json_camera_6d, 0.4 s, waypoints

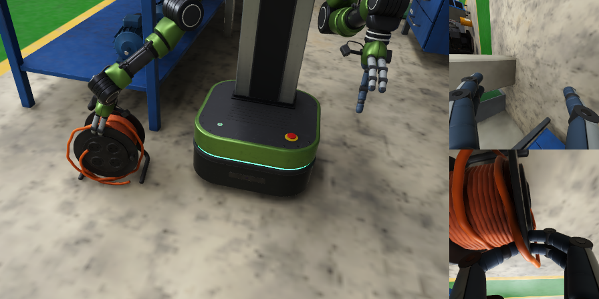R -443 -69 1332, -36 73 58, -8 60 -80, 2, tips 0 -6 126, 12 13 130, -12 14 132. L 352 -128 919, -21 96 -21, 8 23 97, 126, tips 0 75 145, 12 -74 147, -12 -74 147. Camera 1042, 7 -79 -61
{"right": {"position": [-0.443, -0.069, 1.332], "rotation": [0.929, 0.333, 0.161, -0.077, 0.601, -0.795], "gripper": 0.002, "thumb": [0.000, -0.006, 0.126], "index": [0.012, 0.013, 0.130], "middle": [-0.012, 0.014, 0.132]}, "left": {"position": [0.352, -0.128, 0.919], "rotation": [-0.975, -0.184, 0.124, 0.081, 0.226, 0.971], "gripper": 0.126, "thumb": [0.000, 0.075, 0.145], "index": [0.012, -0.074, 0.147], "middle": [-0.012, -0.074, 0.147]}}

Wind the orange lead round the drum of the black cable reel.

{"right": {"position": [-0.443, -0.068, 1.333], "rotation": [0.929, 0.331, 0.162, -0.075, 0.601, -0.796], "gripper": 0.000, "thumb": [0.000, 0.009, 0.114], "index": [0.012, -0.004, 0.121], "middle": [-0.012, -0.006, 0.121]}, "left": {"position": [0.353, -0.128, 0.919], "rotation": [-0.975, -0.183, 0.124, 0.081, 0.226, 0.971], "gripper": 0.126, "thumb": [0.000, 0.075, 0.145], "index": [0.012, -0.074, 0.147], "middle": [-0.012, -0.074, 0.147]}}
